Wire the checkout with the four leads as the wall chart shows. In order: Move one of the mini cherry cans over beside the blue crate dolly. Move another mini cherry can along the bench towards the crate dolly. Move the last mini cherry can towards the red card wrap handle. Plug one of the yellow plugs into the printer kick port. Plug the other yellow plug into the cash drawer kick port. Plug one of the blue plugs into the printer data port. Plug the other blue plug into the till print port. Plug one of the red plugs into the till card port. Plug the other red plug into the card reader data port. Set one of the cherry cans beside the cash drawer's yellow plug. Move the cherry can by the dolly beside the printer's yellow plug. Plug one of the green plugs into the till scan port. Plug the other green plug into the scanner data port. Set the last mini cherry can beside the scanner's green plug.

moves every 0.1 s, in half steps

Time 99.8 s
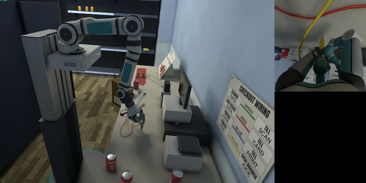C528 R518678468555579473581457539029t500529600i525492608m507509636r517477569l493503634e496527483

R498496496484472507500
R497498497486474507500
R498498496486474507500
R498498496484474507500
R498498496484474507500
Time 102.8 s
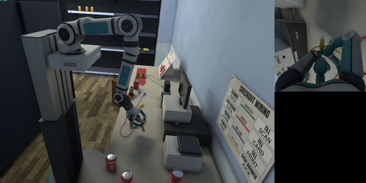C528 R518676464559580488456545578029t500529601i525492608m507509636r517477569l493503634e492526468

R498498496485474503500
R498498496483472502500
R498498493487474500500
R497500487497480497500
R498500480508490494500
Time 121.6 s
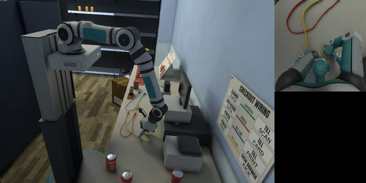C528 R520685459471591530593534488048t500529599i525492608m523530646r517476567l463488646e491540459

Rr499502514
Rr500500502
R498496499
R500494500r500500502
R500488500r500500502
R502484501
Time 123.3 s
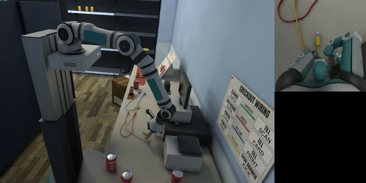C528 R530685456470591530593534488048t500529597i525492608m523530646r517476563l463488646e492547460

R482494534
R477496543
R477502541r499501514
R485510524
R494516508r499502513
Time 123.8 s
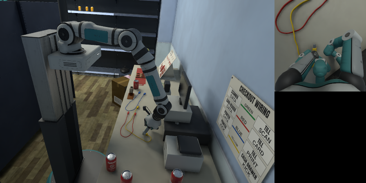C528 R526686465471591530593534488048t500529599i525492608m523530646r517476566l463488646e493543464

R499512502
R500506500
R502500501
R502498504r499502514l500501500
R503496505l499502501
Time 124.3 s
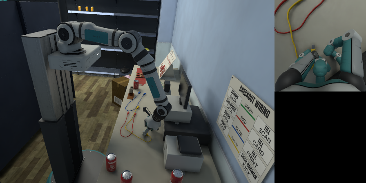C528 R527688466470591530593534488048t500529599i525492608m523530646r517476566l463487646e493545465

R503494505l499503501
R505492507l499502501
R505492507l501500500
R505492504
R505492504l501499499
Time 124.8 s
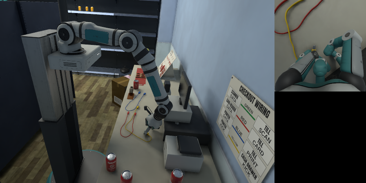C528 R528686468470591530593534488048t500529599i525492608m523530646r517476567l463489647e494544466

R503492505
R503492505
R503492505l500499500
R503492505
R502488504
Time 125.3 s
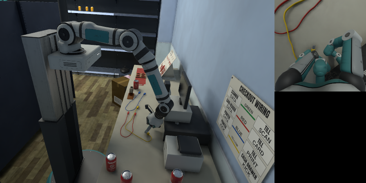C528 R530685469471591530593534488048t500529600i525492608m523530646r517476567l463488646e494543467

R501486498
R502490478
R503498456
R506508445r499502514
R505516447
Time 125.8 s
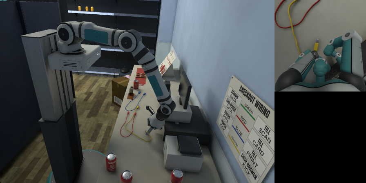C528 R531684462471591530593534488048t500529600i525492608m523530646r517476567l463488647e493545463

R500512469
R498502490
hold
hold
hold
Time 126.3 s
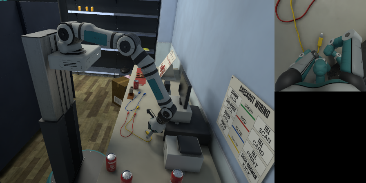C528 R532685458470591530593534488048t500529600i525492608m523530646r517477568l463488647e492548461

hold
R498498499502506501500r500500502
R498498496502512501500
R497498495502516501500
R497498495504518501500r500500502
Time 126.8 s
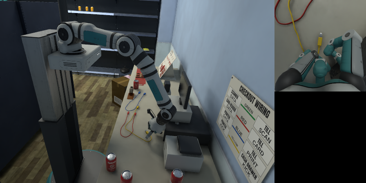C528 R532685457472590534591536480048t500529599i525492608m523530646r517476565l463488647e491548460

R497498495504518501500r500500502
R497498495503518503500r500500502
R497498497503514503500r500500502
R497498497502508501500
R497498497502504501500
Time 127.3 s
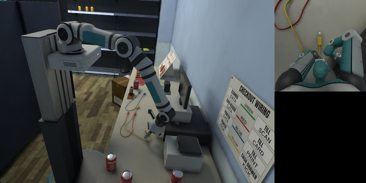C528 R531685456475588540588538470048t500529598i525492608m523530646r517477564l463488647e490549457

R497498500r500500502
Rr500500502
Rr500500502
hold
hold
Rm499500500l501500500
Rr500500502
Rm498499499l502501499
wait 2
Rm499498499l502501499
Rr500500502
hold
Rm499499499l502501499
Rm499499499
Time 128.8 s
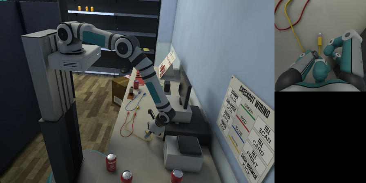C528 R531685456475588540587538470045t500529598i525492608m520527644r517477562l468490644e490549457

Rm499499499
Rm499499499r500500502l502500499
Rm499499499
R496502502m499499499l502500499
R492506506498500499500m499499499l502501499
R492508509m499499499
R494508508m499499499r500500502l502501499
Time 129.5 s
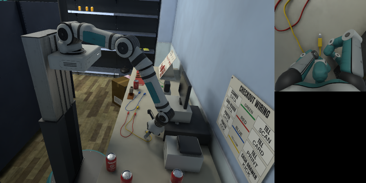C528 R531687457476589540588538470044t500529598i525492608m518526642r517477562l470490643e490549457

R493506505m499498499
Rl502501499
hold
Rm499499499
R499500502m491488493r500500515l516505492
R497514503501500498500
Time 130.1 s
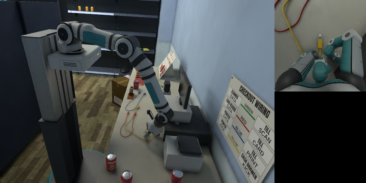C528 R530688458476589540588538470042t500530597i525492608m517523641r517477562l473491642e490550458

R496528505m492489494r500501514l515504492
R496524502m493490495r499501514l512504493
R499510502m493491495l511504494
R497504500m493492495l511504494
Rm492492495l510504494
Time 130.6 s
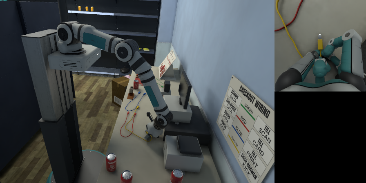C528 R530692458476588540588537470030t500529598i525492608m507507632r517476566l493497632e490554458

Rm491493495r499502513l510505493
Rm490494494
hold
Rl510506492
hold
Rr499502513
R496500502
R496496502500500503500
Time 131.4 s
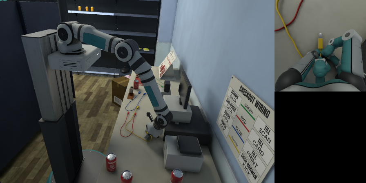C528 R530692458476589540588537470029t500529599i525492608m506505633r517476566l494496633e490554458

R494490501
R497482500
R500474497
R501464496r499502514
R501458493
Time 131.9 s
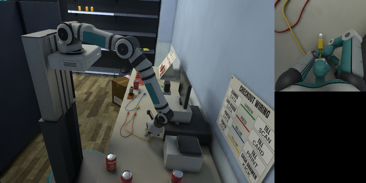C528 R530688458475588540587538470029t500529599i525492608m506506634r517476566l494497633e490549458

R502458494
R502464494
R500478497
hold
hold
